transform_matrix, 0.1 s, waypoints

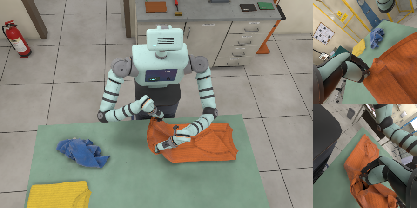R 296 -34 1008, 0 -12 -99, 26 96 -12, 0, tips 15 40 102, 19 49 106, 4 41 103. L 491 -39 1005, 1 -13 -99, -25 96 -12, 0, tips 15 -39 101, 18 -50 105, 3 -47 104. Base. Camera 897 -176 2289, -48 10 -87, 10 99 6
right matrix: -0.965 0.261 -0.001 0.296 0.259 0.958 -0.125 -0.034 -0.032 -0.121 -0.992 1.008; gripper: 0.000; thumb: 0.015 0.040 0.102; index: 0.019 0.049 0.106; middle: 0.004 0.041 0.103
left matrix: -0.968 -0.252 0.005 0.491 -0.251 0.960 -0.125 -0.039 0.026 -0.123 -0.992 1.005; gripper: 0.000; thumb: 0.015 -0.039 0.101; index: 0.018 -0.050 0.105; middle: 0.003 -0.047 0.104
base: 0.000 0.000 0.000

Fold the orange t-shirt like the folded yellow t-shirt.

right matrix: -0.966 0.258 -0.002 0.296 0.257 0.963 -0.084 -0.022 -0.020 -0.081 -0.996 1.017; thumb: 0.018 0.069 0.082; index: 0.015 0.021 0.091; middle: 0.004 0.034 0.098
left matrix: -0.966 -0.258 -0.002 0.491 -0.256 0.962 -0.090 -0.027 0.025 -0.087 -0.996 1.013; thumb: 0.018 -0.065 0.084; index: 0.016 -0.026 0.093; middle: 0.004 -0.036 0.098
base: 0.000 -0.001 0.000
